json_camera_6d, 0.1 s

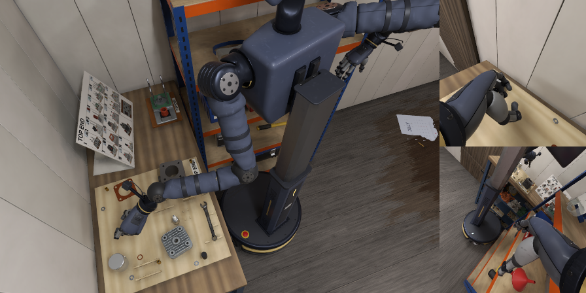R 598 -326 1262, 3 55 83, -87 42 -25, 96, tips 15 -12 123, 21 106 124, 4 106 125, -13 107 122, -28 104 102. L -373 289 1036, -64 28 72, 25 -81 53, 17, tips 17 -24 107, 17 -69 108, 6 -44 74, -10 -40 66, -22 -39 60. Base. Camera 1135, -4 -55 -83
{"right": {"position": [0.598, -0.326, 1.262], "rotation": [0.487, 0.717, -0.499, -0.873, 0.422, -0.245], "gripper": 0.096, "thumb": [0.015, -0.012, 0.123], "index": [0.021, 0.106, 0.124], "middle": [0.004, 0.106, 0.125], "ring": [-0.013, 0.107, 0.122], "little": [-0.028, 0.104, 0.102]}, "left": {"position": [-0.373, 0.289, 1.036], "rotation": [-0.732, -0.513, -0.448, 0.246, -0.812, 0.529], "gripper": 0.017, "thumb": [0.017, -0.024, 0.107], "index": [0.017, -0.069, 0.108], "middle": [0.006, -0.044, 0.074], "ring": [-0.010, -0.040, 0.066], "little": [-0.022, -0.039, 0.060]}, "base": [0.000, 0.000, 0.000]}

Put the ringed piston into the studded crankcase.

{"right": {"position": [0.598, -0.326, 1.262], "rotation": [0.487, 0.717, -0.499, -0.873, 0.422, -0.245], "gripper": 0.096, "thumb": [0.015, -0.012, 0.123], "index": [0.021, 0.106, 0.124], "middle": [0.004, 0.106, 0.125], "ring": [-0.013, 0.107, 0.122], "little": [-0.028, 0.104, 0.102]}, "left": {"position": [-0.373, 0.328, 1.010], "rotation": [-0.717, -0.437, -0.544, 0.091, -0.832, 0.547], "gripper": 0.017, "thumb": [0.017, -0.024, 0.107], "index": [0.017, -0.069, 0.108], "middle": [0.006, -0.044, 0.074], "ring": [-0.010, -0.040, 0.066], "little": [-0.021, -0.040, 0.059]}, "base": [0.000, 0.000, 0.000]}
